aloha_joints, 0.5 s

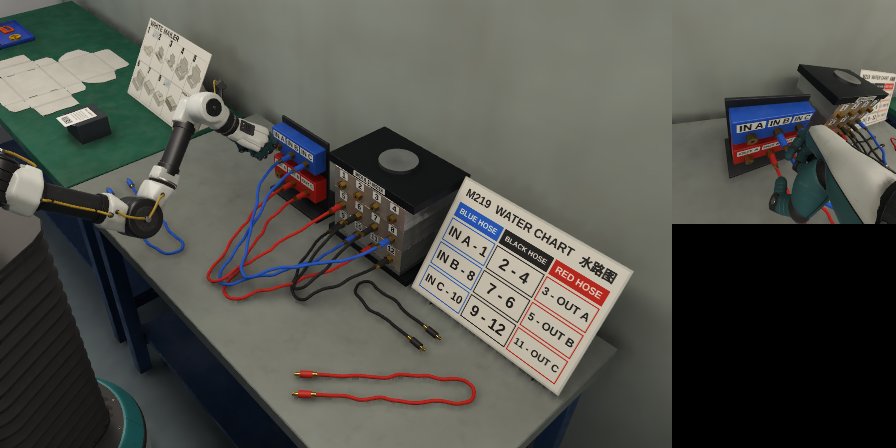R joints 40 30 88 0 -94 66, 571 -498 1052, 32 10 -94, 31 -95 0, 14, tips 17 26 106, 17 68 107, 6 43 75, -10 40 67, -21 39 59. Torso joints 363. Base. Camera -730 -1202 2010, 73 27 -64, 35 -94 1
[0.704, 0.517, 1.528, 0.001, -1.648, 1.155, 0.15, 0.017, 0.026, 0.106, 0.017, 0.068, 0.107, 0.006, 0.043, 0.075, -0.010, 0.040, 0.067, -0.021, 0.039, 0.059, 0.363, 0.000, 0.000, 0.000]

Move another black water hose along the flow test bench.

[0.700, 0.523, 1.533, 0.007, -1.648, 1.158, 0.15, 0.017, 0.026, 0.106, 0.017, 0.067, 0.108, 0.006, 0.044, 0.075, -0.010, 0.040, 0.066, -0.021, 0.039, 0.059, 0.363, -0.002, -0.002, -0.002]
